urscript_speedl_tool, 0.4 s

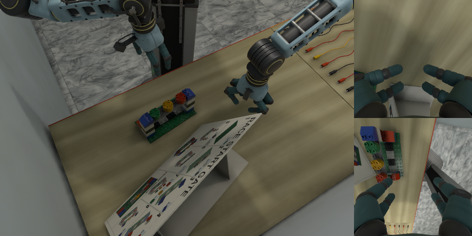R -68 593 524, 8 99 9, -59 -2 81, 80, tips 18 -48 131, 19 48 131, -19 48 131, -19 -48 131. L 218 711 437, 0 100 0, 82 0 -57, 33, tips 19 25 109, 19 -24 109, -19 -25 109, -19 24 109. Base. Camera 792, 0 88 48, 100 0 0

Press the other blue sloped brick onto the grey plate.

halt
